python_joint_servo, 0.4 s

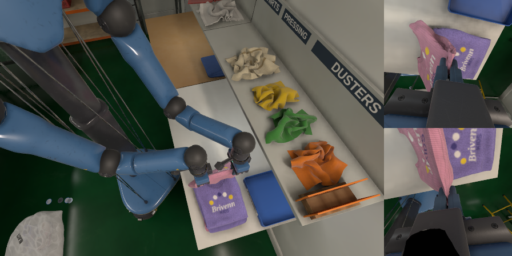R joints -34 23 86 -4 -103 -18, 514 60 224, 12 1 -99, 77 -63 9, 7. L joints -3 26 81 4 -103 55, 605 175 225, 8 -7 -99, 78 -62 10, 8. Torso joints 831. Base. Camera 622 -119 1002, -32 40 -86, 81 59 -3
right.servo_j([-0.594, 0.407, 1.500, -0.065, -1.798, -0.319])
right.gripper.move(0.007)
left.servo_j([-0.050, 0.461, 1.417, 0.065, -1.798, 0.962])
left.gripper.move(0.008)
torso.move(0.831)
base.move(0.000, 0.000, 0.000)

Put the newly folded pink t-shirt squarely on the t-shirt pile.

right.servo_j([-0.578, 0.412, 1.479, -0.054, -1.785, -0.330])
right.gripper.move(0.006)
left.servo_j([-0.057, 0.476, 1.380, 0.064, -1.777, 0.968])
left.gripper.move(0.004)
